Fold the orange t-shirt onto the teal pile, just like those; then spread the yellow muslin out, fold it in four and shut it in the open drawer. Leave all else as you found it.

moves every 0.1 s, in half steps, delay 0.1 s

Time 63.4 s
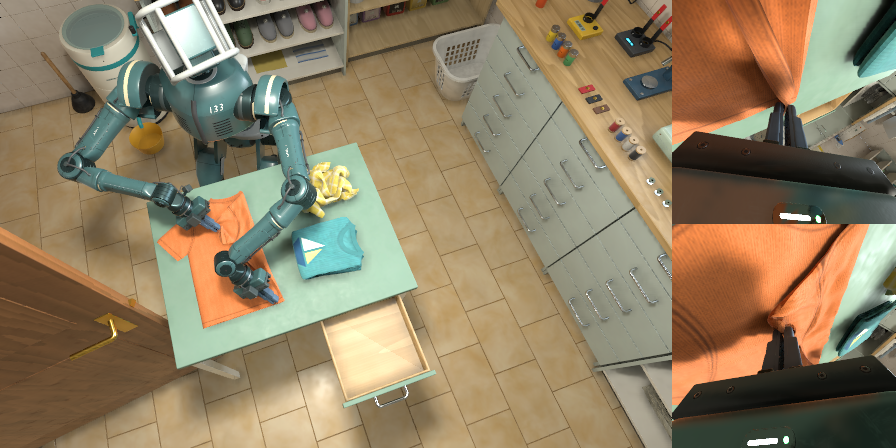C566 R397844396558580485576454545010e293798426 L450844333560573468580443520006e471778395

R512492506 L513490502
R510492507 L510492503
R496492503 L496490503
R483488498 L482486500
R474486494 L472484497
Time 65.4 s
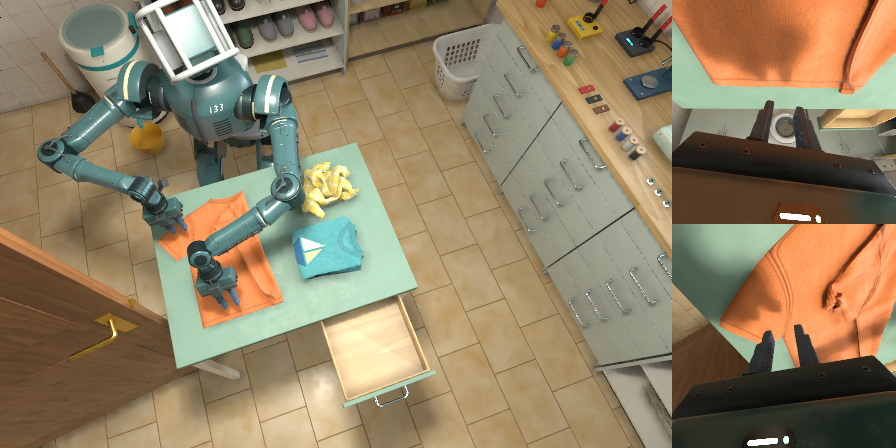C566 R367833388519597484596485523029e288781426 L415833325526585454596484524029e462775393

R460500491504512513500 L454502484492506512500
R461502494503510513500 L456502485494504512500
R462504494503508513500 L460504486494504512500
R465504494504508511500 L466504487493504510500
R471504494503508508500 L468502488494504508500
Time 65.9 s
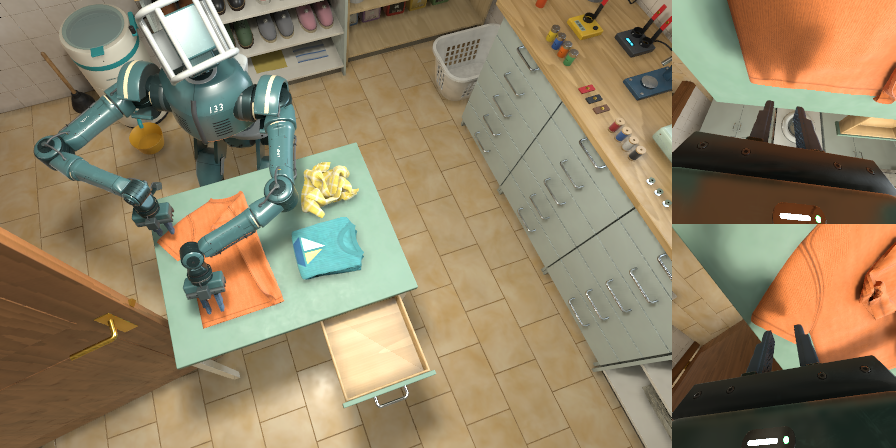C566 R357834386506599486599496514029e286779427 L404834321514584447598496521029e458777393

R476504495501506507500 L471502490496502507500
R486502497500504504500 L485502495497500505500
R496500500501502503500
hold
R500500500
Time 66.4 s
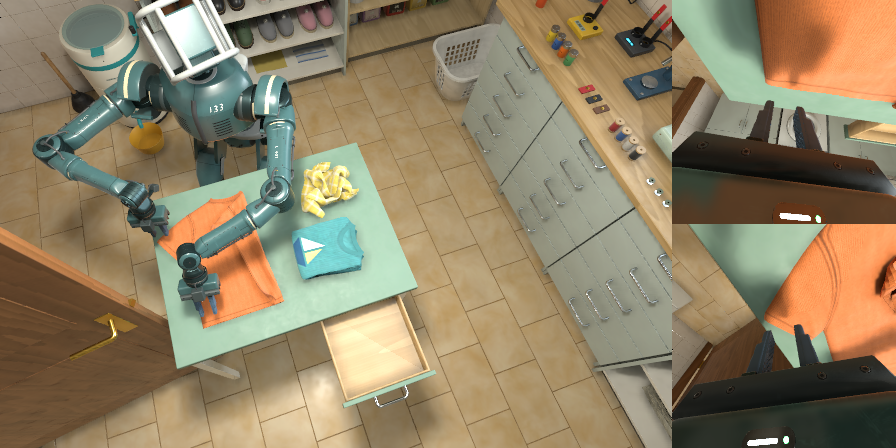C566 R354834386502599486599500511029e286778428 L400834320511583445598500520029e456778393

R498502499 L498500499
R496508494 L495506493
R492514489500500500503 L492512485500500500503
R487522487 L488518478
R485526486 L488522476
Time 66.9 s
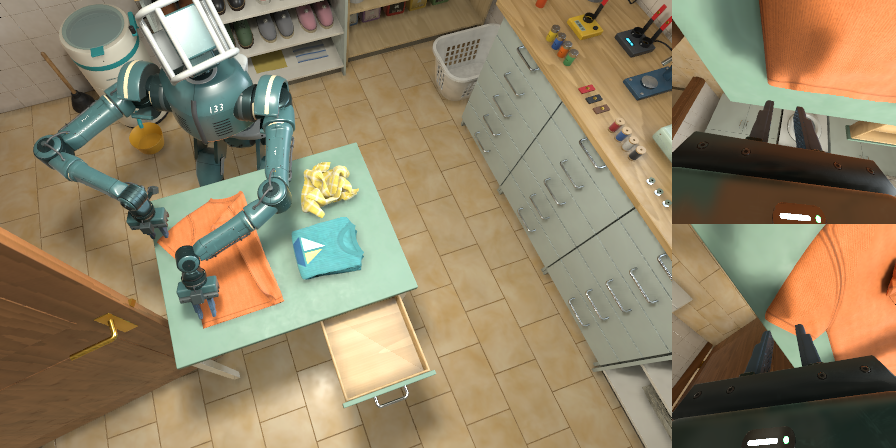C566 R352837384502599487599500511032e285779428 L399836317511583445598500520032e452779393

R487528487 L488526478
R489530490 L489528481
R490530493 L492530485
R493530496 L495528488
R496528498 L496528494
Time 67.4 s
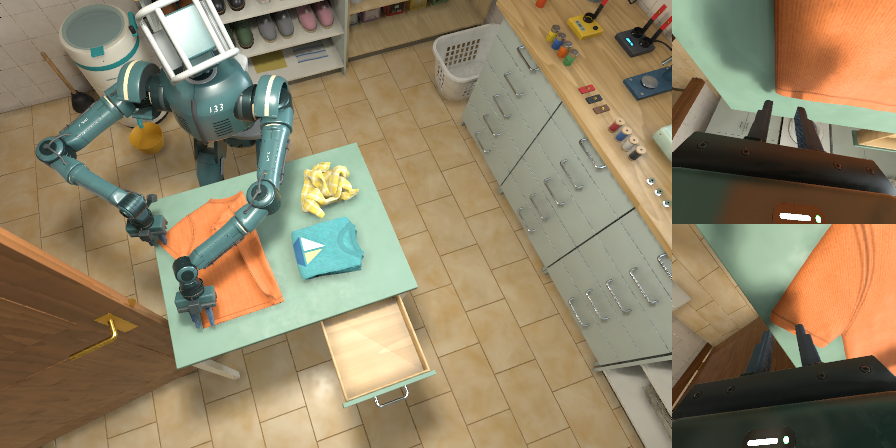C566 R349845381502599487599500511032e285783429 L396844312511583445598500520032e444784393

R498522499 L497524496
R500516500 L499516497
R500512500 L501510498
R500508500 L500508500
R500506500 L500506500
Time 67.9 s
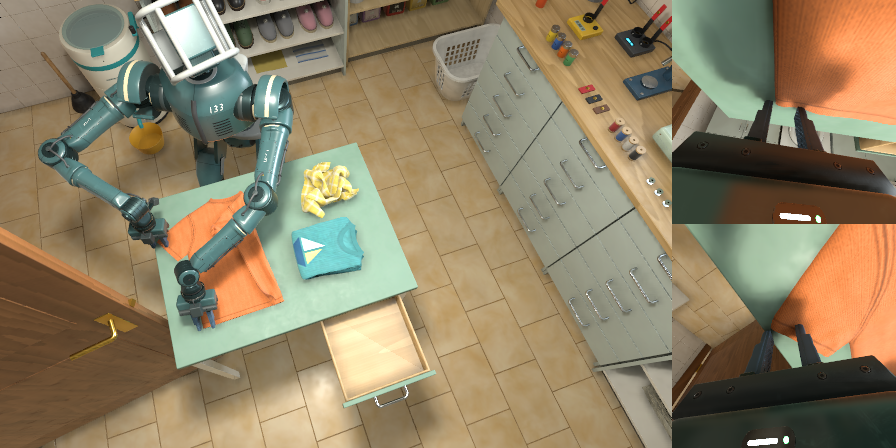C566 R349849381502599486599500511032e285785429 L396848312511583445598500520032e442786394

hold
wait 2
R500500500 L500498500
R499492502 L502492501
R498492508 L501490507
R497496514 L499494515
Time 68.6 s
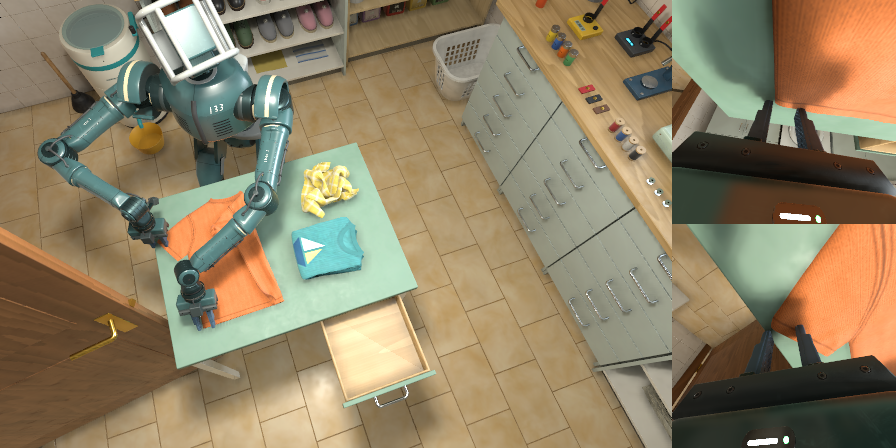C566 R349848382502599487599500511032e285784429 L396846312511583445598500520032e443786394

R498504513 L498504513
R500510504 L500510504
R500510500 L500512500
R500506500500500500496 L500508500500500500496
R502506501 L502504501
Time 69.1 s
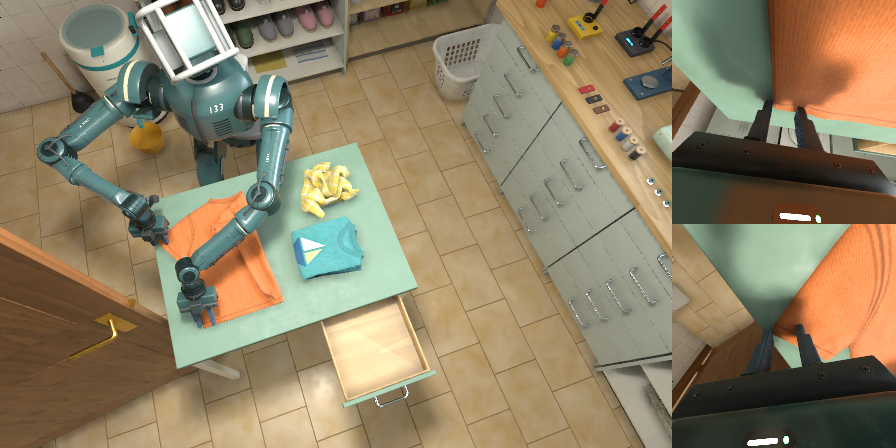C566 R349849383502599486599499511029e284785430 L396848314511583445598500520029e444786394

R502506501500500500492 L504504502500502500491
R502506501 L504504500
R502506501502500501496 L504504500502500501497
R504506500 L504504500
R504506500501500503495 L504504500501500498495
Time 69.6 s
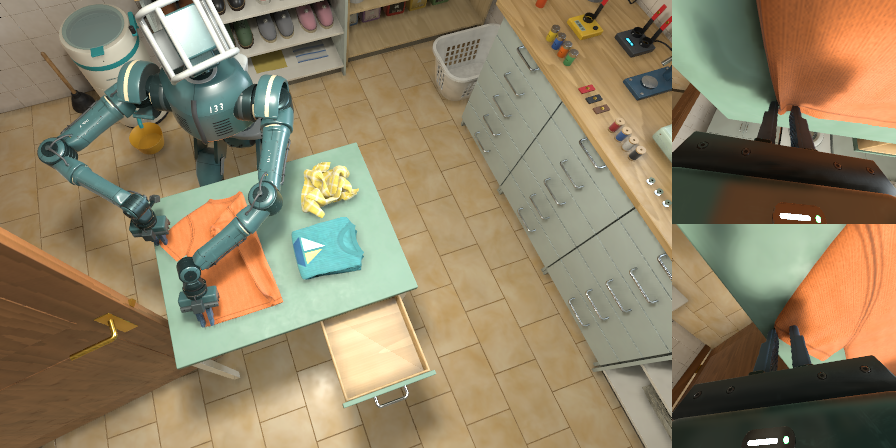C566 R350849383502599486599499511017e284785430 L397848314510583445598501519017e446786393

L504504500
R504506502500500500494 L504504502500500500494
R508506502500500500494 L508504502502500501494
R511506501 L513504502
hold
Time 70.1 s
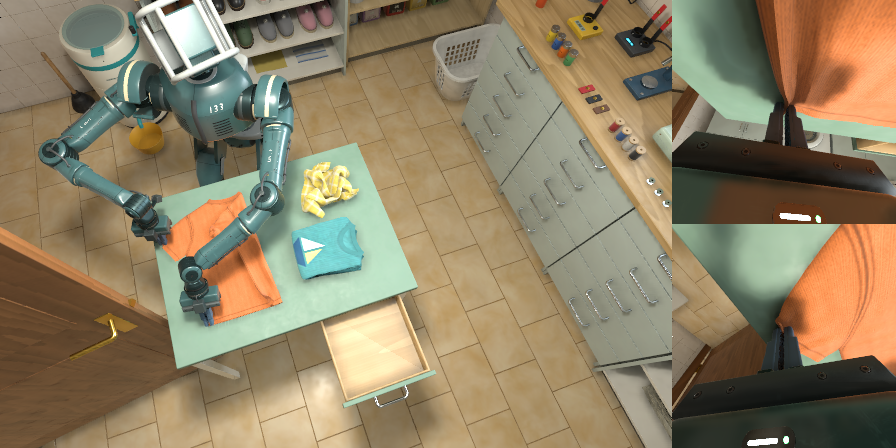C566 R351849384502599486599500511004e286785429 L398848315511583445598500519005e448786393

hold
hold
hold
R502498501 L502500501
R502488501 L502498501
R504478502500498500500 L502494501499498502500
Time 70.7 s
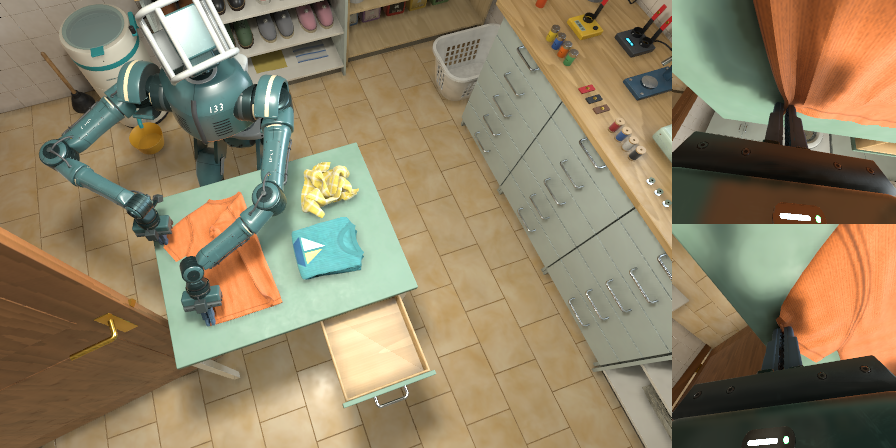C566 R352848384502599486599500511004e286785428 L399848315511583445598500519005e449785393

R505472503499498502500 L500488500
R506470501499498502500 L503486499499500502500
R508468502 L503488499501500503500
R512468504501498503500 L504488500501500503500
R515468505 L505486503
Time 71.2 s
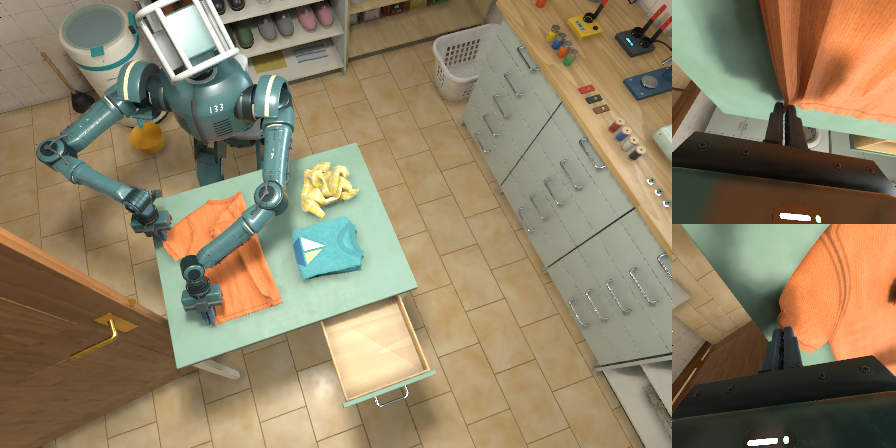C566 R354840384500599486599501513004e287781427 L400844315509583445598502520005e451784393

R517466506500498500500 L507486504499500502500
R519464507500496500500 L507488504500500504500
R523466507499496502500e514476485 L508488502
R529466508 L510486503501500503500
R530468511499498502500 L512486504
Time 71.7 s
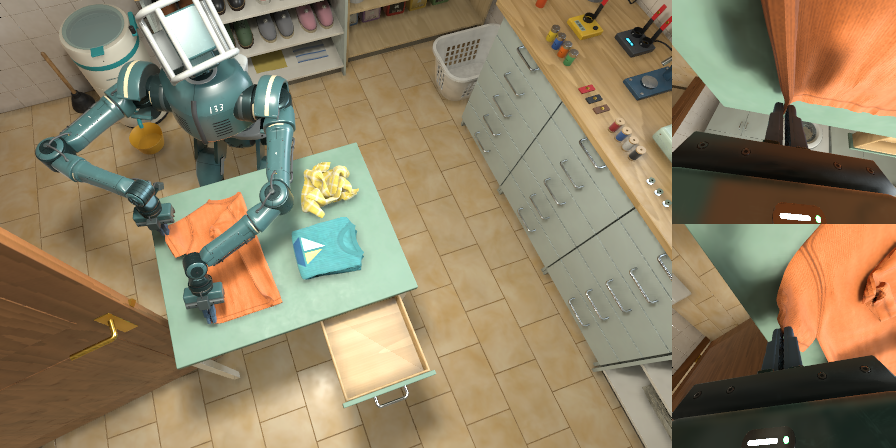C566 R360830386500599485599503515004e290776424 L402841316507583445598504520005e455782393

R534468513 L513488505499500502500
R538470513501498503500 L513490505500500504500
R542472515 L515490505
R544476515499496502500 L515490505501498503500
R546478516 L517492506501498503500
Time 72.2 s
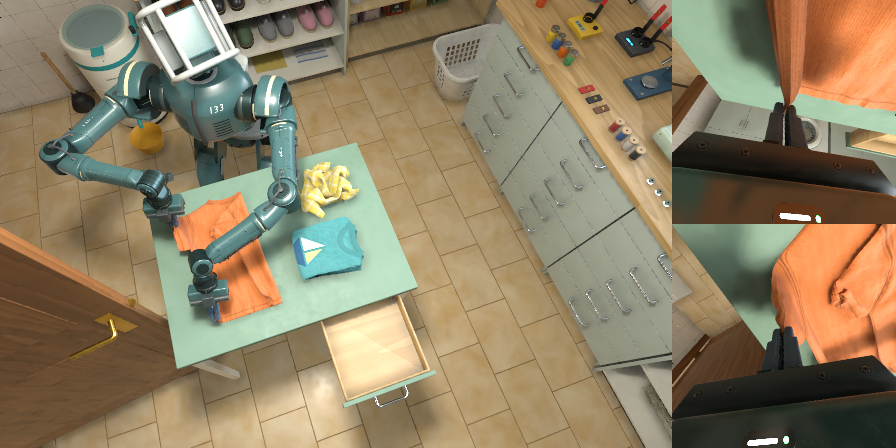C566 R370822390498599485598505518004e298771419 L406838317505584445598507520005e461780393

R550480516499496502500 L517492506500500504500
R552484517 L520494505
R552488517501498503500 L520494505499500502500
R550492516501498503500 L519496507501500503500
R552496517499496502500 L519498507500500504500
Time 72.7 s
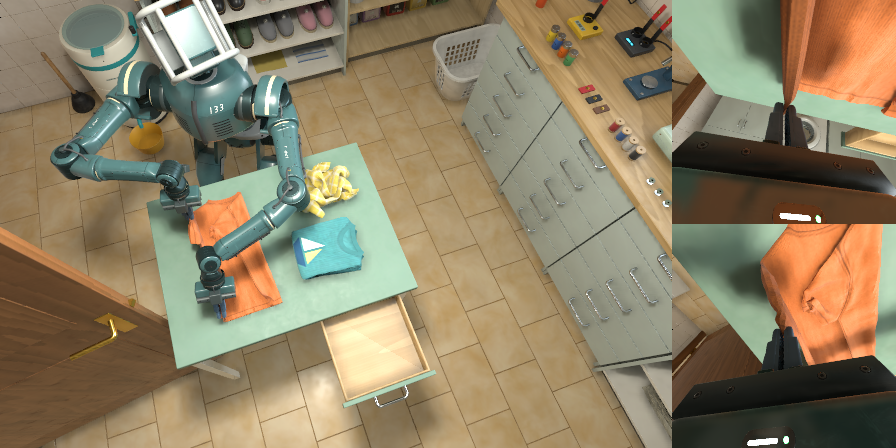C566 R383818395496599485598507520004e311768413 L411836319503584446597510521005e468779395

R554500518 L520500505
R552504517499498502500 L520502505501498503500
R549508518499496502500 L519504507501498503500
R547512517 L519504507500500504500
R546514516500498500500 L517504506
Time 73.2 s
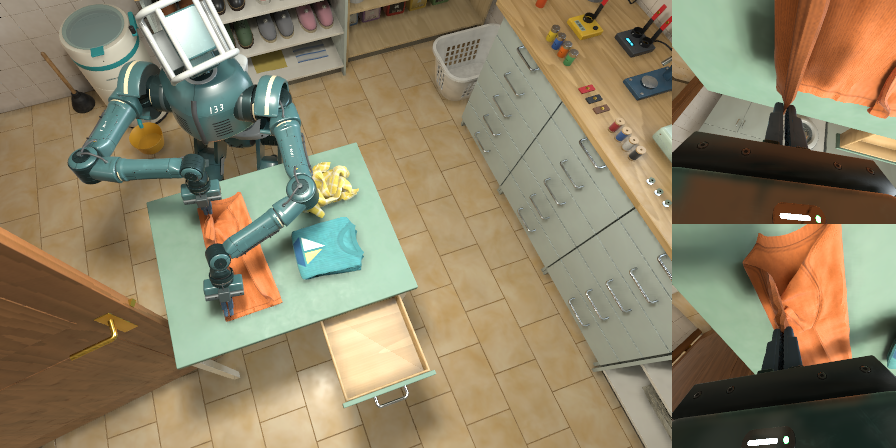C566 R397820400495599484597509523004e324768409 L416837321501584445597513521005e475780396

R543518513499498502500 L515506505501500503500
R540520514499496502500 L515508505501498503500
R538522513 L515508505500498504500
R535524511500498500500 L513508505
R529526510499496502500 L512510504499500502500
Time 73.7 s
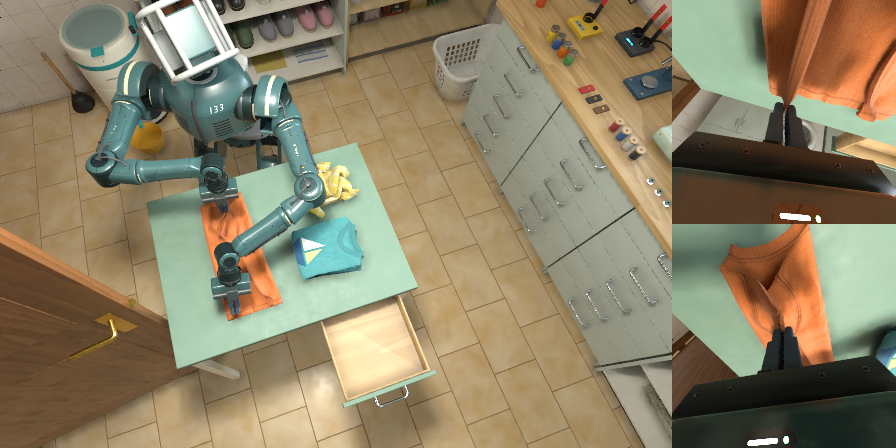C566 R408825403494598483596510525004e336770408 L420838322499584446596516522005e480781398

R525526508 L508512502499500502500
R522526509501498503500 L508512502501500503500
R521526508 L508510502501500503500
R517528506499498502500 L508508502
R513528505 L505508503499500502500
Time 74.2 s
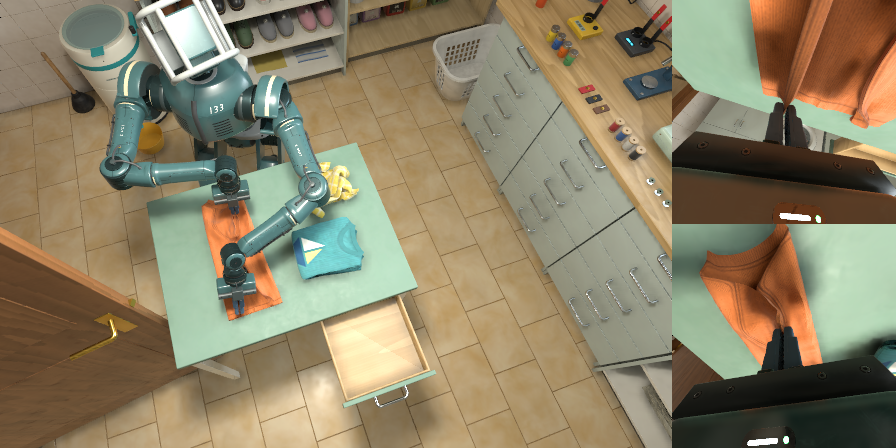C566 R414833405492598483596512527004e343773408 L422841323497584446596518522005e482782399

R510526503500496500500 L504510502500500504500
R506524501 L502510501
R506524501499498502500 L502510501
R505520503 L502508501
R504520502 L502508501499500502500
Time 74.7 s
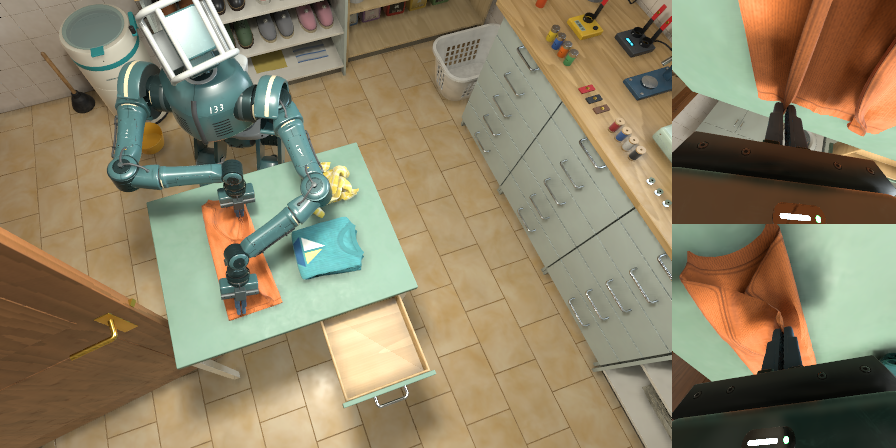C566 R416839406492598482595513529004e346776408 L423844323495584446596520522005e483783400

R500518500500498500500 L500506500
L500504500
hold
hold
R504504500507498495510 L505502503509500491508
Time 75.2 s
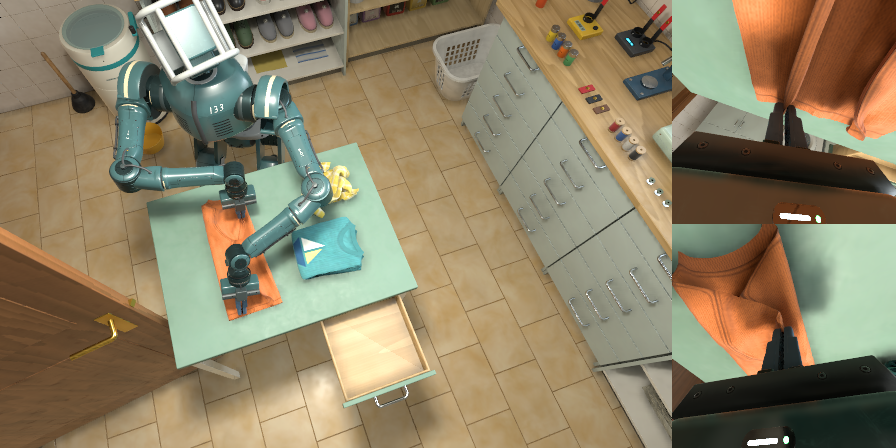C566 R416841406492598482595513530004e346777408 L423845323495584445595520522005e484784400

R510506503513494488523 L511502505514500480521
R512506504512494486500 L512502504514500476500
R515506505508498484500 L514504507511500474500
R517506506504500488500 L520504510506500483500
R521506506 L524500510
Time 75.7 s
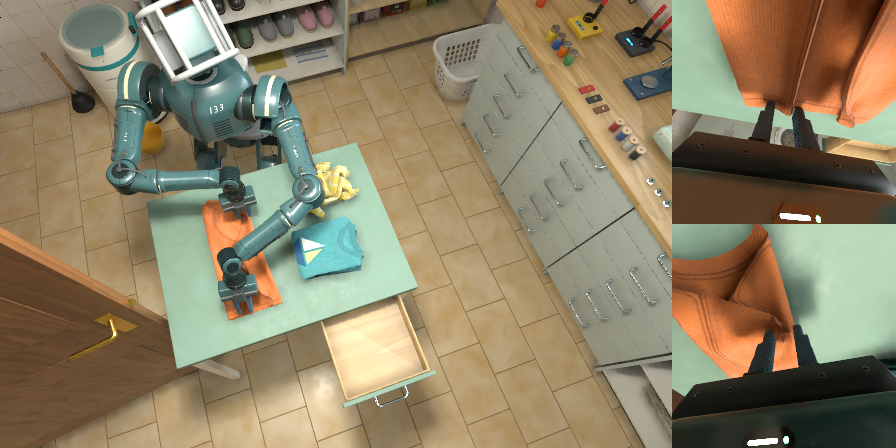C566 R419843407504599490594500533027e342781408 L427845325511588454597500523026e478782397

R525504508 L530500511
R525502508 L532500512
R521498508 L530498511
R517494506 L529494510500500500503
R510480503 L522484509
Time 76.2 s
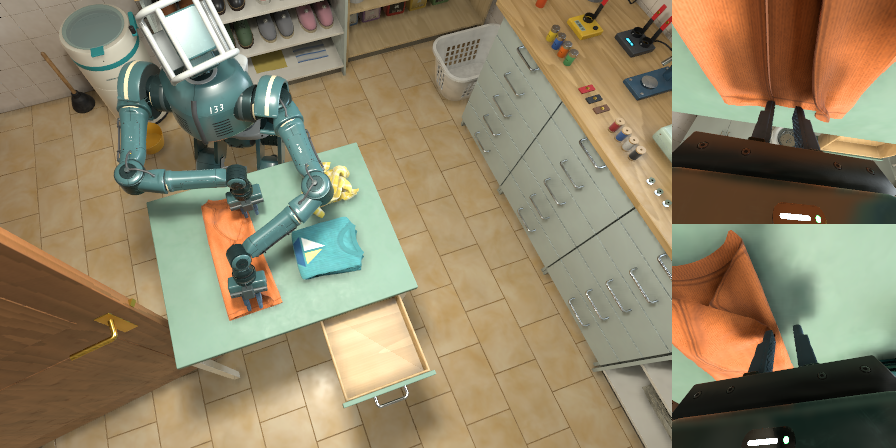C566 R425843409504599490594500533027e348782409 L435845328511588454597500523026e485781401

R504468497500500500503 L515474510
R495462488498500499500 L509470509
R488460480496500498500 L508472506
R480456474494500499500 L510474507
R475452469492500498500 L512472508
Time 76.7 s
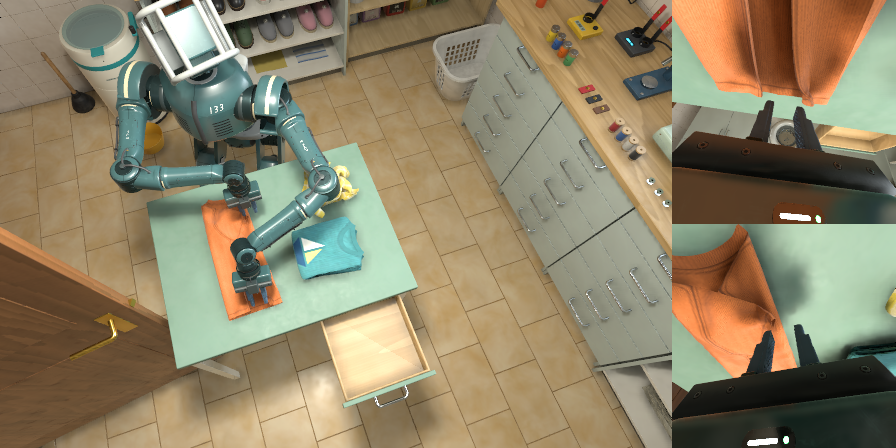C566 R423833406505599488594500533030e345776408 L438838330511588454597500523029e490777403

R471448460490500497500 L513474509502502501500
R469450455490500497500 L516478508504504502500
R465454453493500496500 L519484507506506501500
R464458451493500496500 L520486505508508502500
R463462450490500497500 L518490505506508501500
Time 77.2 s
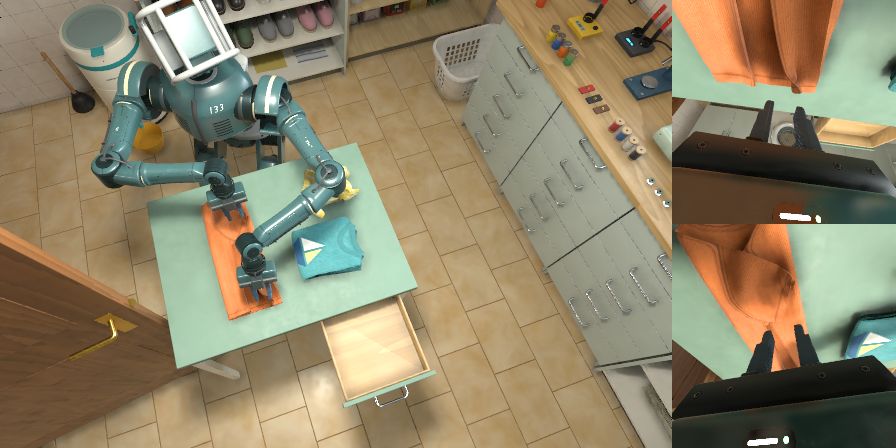C566 R415820394508598480594499533030e335769408 L442832332508590458598500519029e494775406

R464466451492500498500 L517494506506506501500
R468476457494500499500 L509498505
R474482462494500499500
R487490478
hold
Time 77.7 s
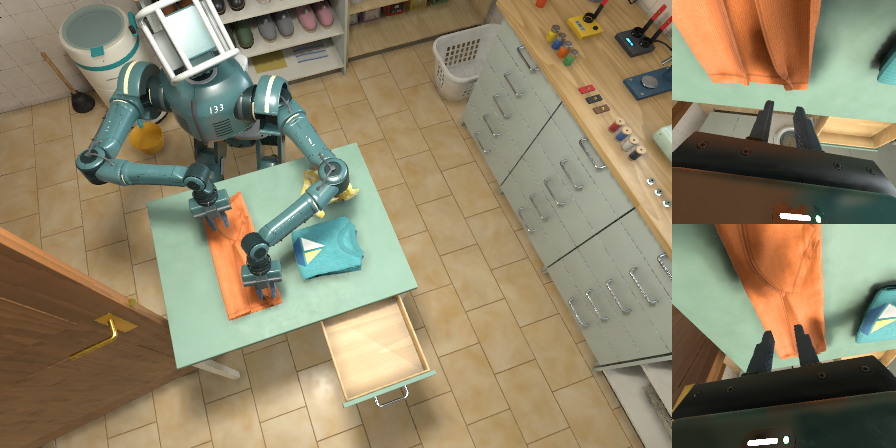C566 R407814383509596474594500533030e328766409 L445831333506591460599500516029e496775407

hold
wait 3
R497500501500502500500 L496500500 B500500501
R493500501 L492500498500502500500 B500500503
R489500499500502500500 L488500496 B500501505
R487500500500502500500 L482500495500502500500 B500501507
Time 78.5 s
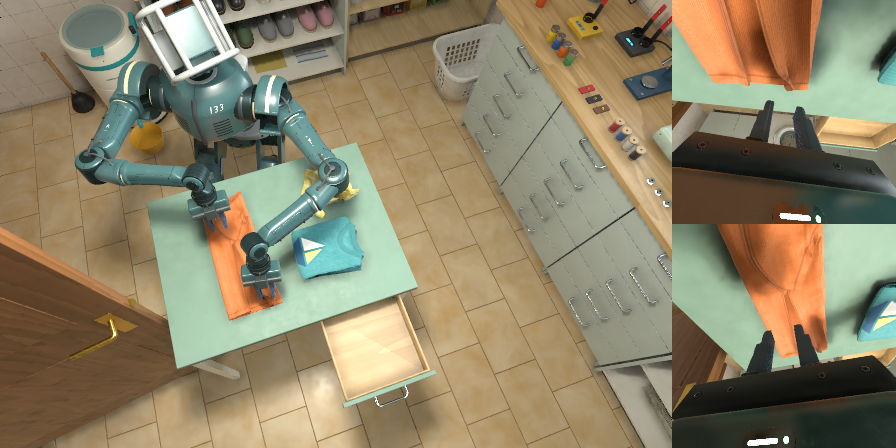C566 R407814383509596474594500533030e328766409 L445831333506591460599500516029e496775407

R484500501500504500500 L476500495500504500500 B501502510
R479500501500506500500 L471500494500506500500 B501502512
R478500500500506500500 L468502493500506500500 B501502513
R473500500500506500500 L461502494500506500500 B501502515
R469500500500506500500 L457498492500506500500 B501502517
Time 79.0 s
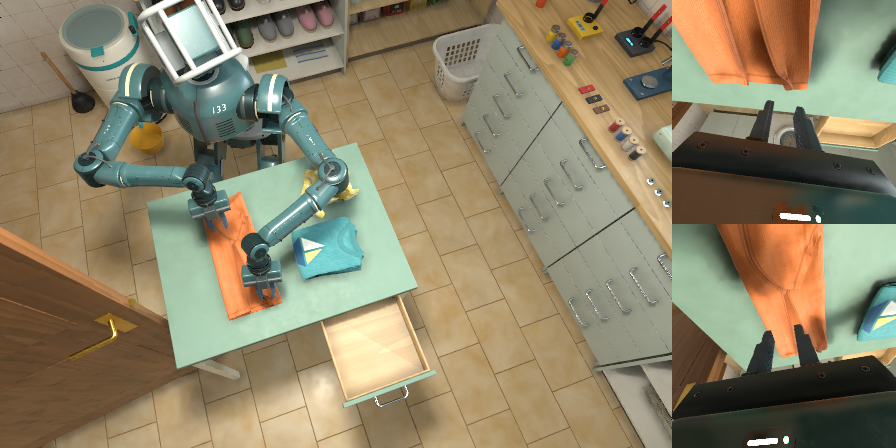C566 R407814383509596474594500533030e327766406 L445832332506591460599500516029e495775407

R469500500500508500500 L455500491500506500500 B501502518
R466500501500508500500 L451500491500508500500 B501503519
R462500501500508500500 L449500490500508500500 B501503521
R462500501500508500500 L447500489500510500500 B501503522
R462500501500508500500 L445500488500510500500 B501503523
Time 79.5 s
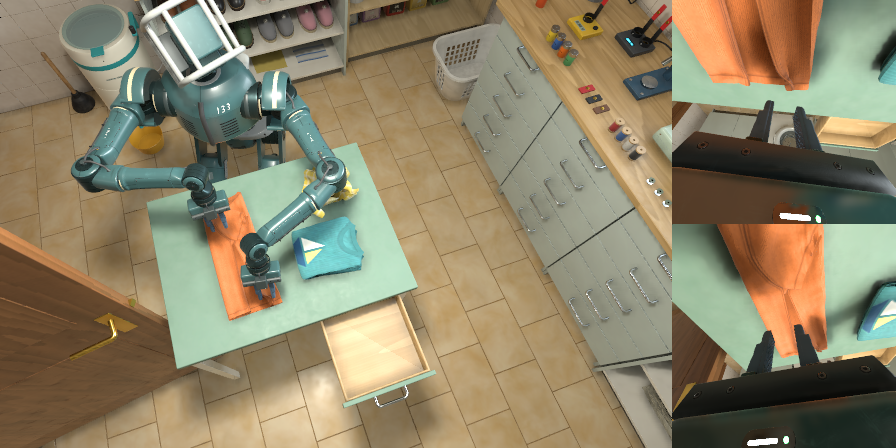C566 R407814383509596474594500533030e327766401 L445832332507591460599500516029e493775408

R460500500500510500500 L443498489500510500500 B501504523
R460500500500510500500 L443500489499508502500 B501504523
R459500502500510500500 L441500488499510502500 B501504524
R457500501502510501500 L439500487500510500500 B501503525
R457500501502510501500 L441500488500510500500 B501503524
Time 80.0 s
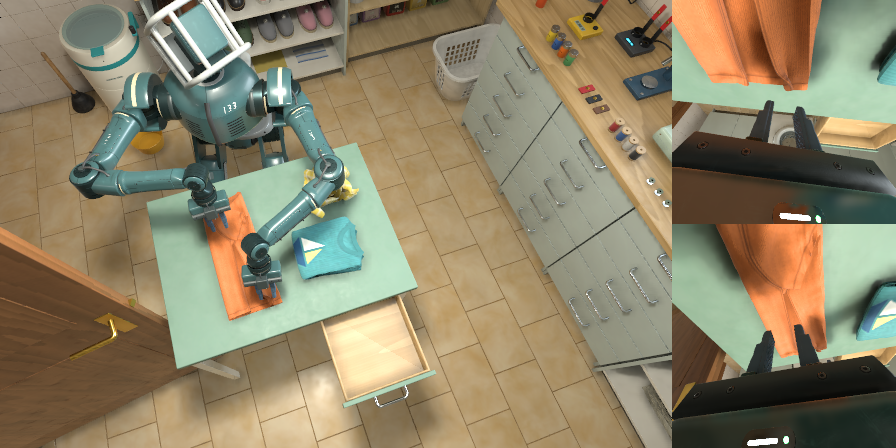C566 R407814383510596474594500533030e327767396 L445831333506591460599500516029e492776411

R459500502500508500500 L443500489500508500500 B501503523
R459500502500508500500 L445500490498508499500 B501503523
R462500501500510500500 L446500491500510500500 B501503522
R464502500500510500500 L447500489500510500500 B501503521
R466502501500508500500 L452500489500508500500 B501503520
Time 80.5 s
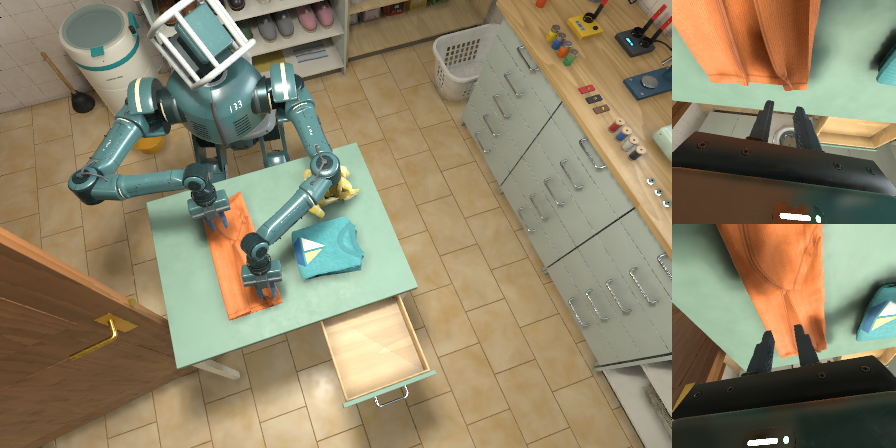C566 R407814383510596474594499533030e327767392 L445831333506591460599500516029e489776413

R466500501500506500500 L454500490500506500500 B501503519
R469500500500506500500 L459500493500506500500 B501503518
R471500499500506500500 L461500494500506500500 B501503516
R475500501500506500500 L465500494500506500500 B501502514
R479500501502506501500 L470500494500506500500 B500501512
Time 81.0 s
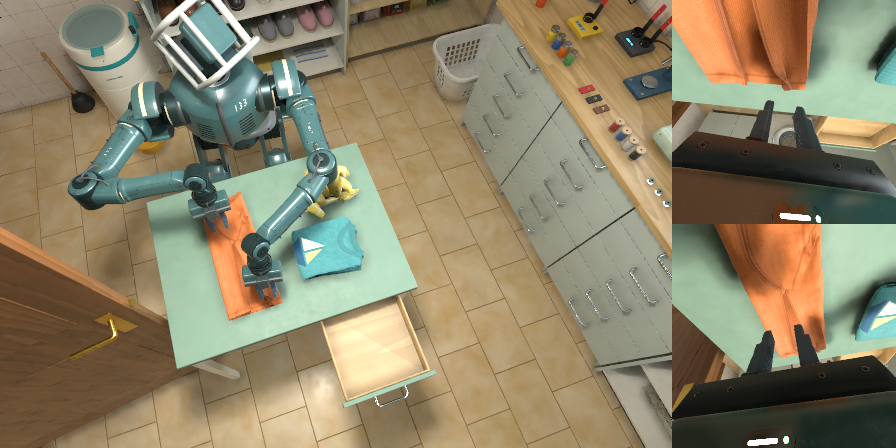C566 R408814383510596474594499534030e327768389 L445831333507592460599500516029e486776415

R482500500 L474500494 B500501511
R485500499499504502500 L480500495498504499500 B500502509
R489500499 L486500497 B501501507
R494500499500502500500 L490500497 B501501504
R496500500 B500500502
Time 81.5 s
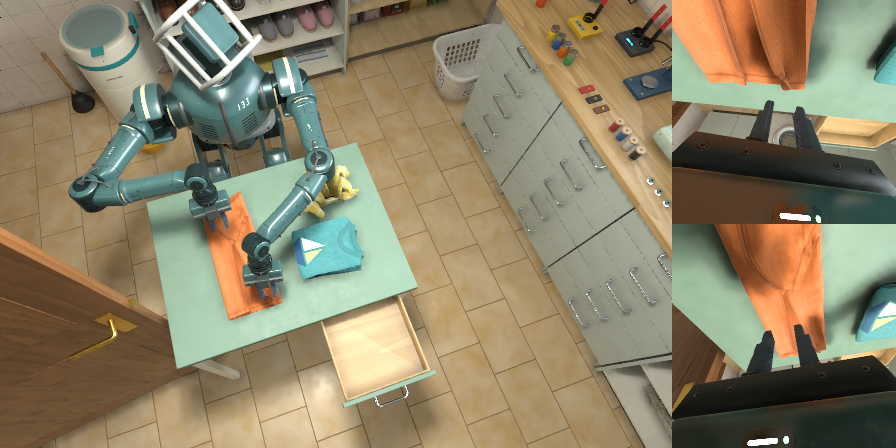C566 R408814383509596474594500534030e328768387 L446831333507591460599500516029e485777416

L498500499
hold
hold
hold
hold
R497500492503506499500 L503498504501494503500
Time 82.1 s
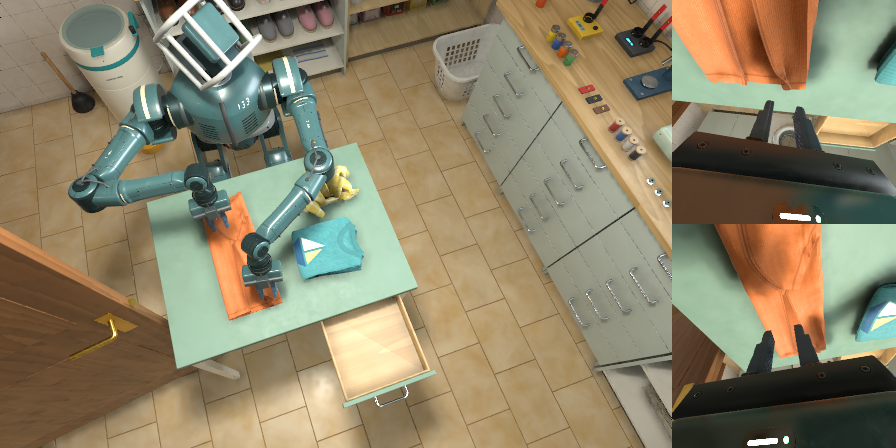C566 R408814383509596474594500533030e328768387 L445831333507591460599500517029e485777417

R496502482504512496500 L505496507502488505500
R492504476504516496500 L507492508503484508500
R492504476506516496500 L507492508504482511500
R493502474507518495500 L509494509504482511500
R492502471508518493503 L509494509504480511503
